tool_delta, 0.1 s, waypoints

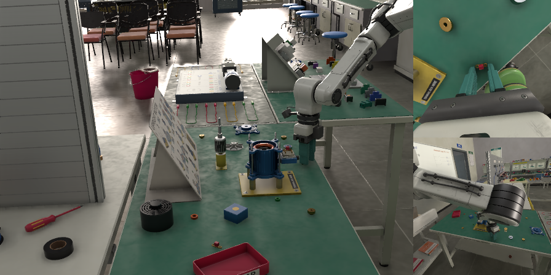R 290 613 1378, 0 100 0, 65 0 76, 27. Base. Camera 1369, -2 36 93, 100 5 0

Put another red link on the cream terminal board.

R500500502500500501500 B500500500
